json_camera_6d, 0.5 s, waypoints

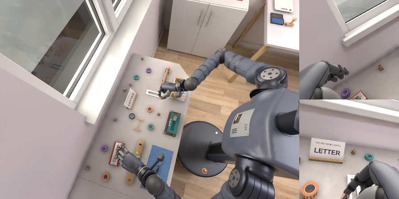R 78 -22 922, -31 60 74, -79 -59 15, 4, tips 15 31 124, 16 56 126, 7 45 63, -10 43 56, -22 42 51. L -100 279 738, -20 0 98, 84 52 17, 96, tips 15 12 123, 21 -106 124, 4 -106 125, -13 -107 122, -28 -104 102. Base. Camera 1720, -2 -37 -93
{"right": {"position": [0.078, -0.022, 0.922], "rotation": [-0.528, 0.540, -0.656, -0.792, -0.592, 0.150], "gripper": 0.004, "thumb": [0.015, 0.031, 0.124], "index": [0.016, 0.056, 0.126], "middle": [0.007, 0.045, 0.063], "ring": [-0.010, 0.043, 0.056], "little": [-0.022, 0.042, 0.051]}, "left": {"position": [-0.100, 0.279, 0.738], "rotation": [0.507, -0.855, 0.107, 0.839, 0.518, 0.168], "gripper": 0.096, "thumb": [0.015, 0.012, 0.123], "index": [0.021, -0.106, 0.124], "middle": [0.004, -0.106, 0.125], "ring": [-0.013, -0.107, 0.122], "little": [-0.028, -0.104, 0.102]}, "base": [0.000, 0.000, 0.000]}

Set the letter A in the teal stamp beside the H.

{"right": {"position": [0.135, 0.082, 0.887], "rotation": [-0.373, 0.621, -0.689, -0.895, -0.437, 0.091], "gripper": 0.000, "thumb": [0.016, 0.042, 0.121], "index": [0.018, 0.046, 0.122], "middle": [0.007, 0.045, 0.063], "ring": [-0.010, 0.042, 0.056], "little": [-0.021, 0.042, 0.051]}, "left": {"position": [-0.100, 0.279, 0.738], "rotation": [0.505, -0.857, 0.100, 0.841, 0.515, 0.167], "gripper": 0.096, "thumb": [0.015, 0.012, 0.123], "index": [0.021, -0.106, 0.124], "middle": [0.004, -0.106, 0.125], "ring": [-0.013, -0.107, 0.122], "little": [-0.028, -0.104, 0.102]}, "base": [0.000, 0.000, 0.001]}
